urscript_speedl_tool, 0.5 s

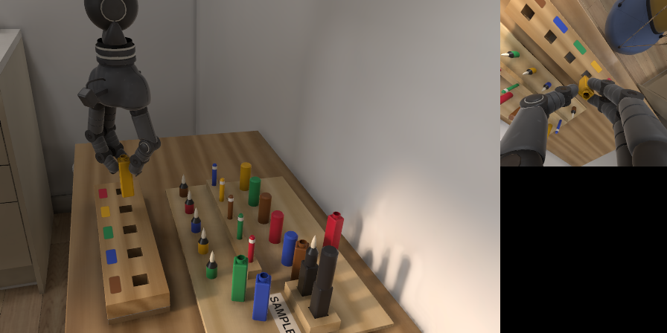R -197 371 682, 1 100 0, -90 1 43, 14, tips 0 -20 177, 15 16 178, -15 17 178. Camera 517, 3 47 88, 100 -6 0

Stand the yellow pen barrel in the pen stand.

speedl(in_tool([0.005, 0.003, 0.011, 0.00, 0.00, 0.00]), a=5)
rq_move(255)
set_thumb([0.000, 0.000, 0.000])
set_index([0.000, 0.000, 0.000])
set_middle([0.000, 0.000, 0.000])
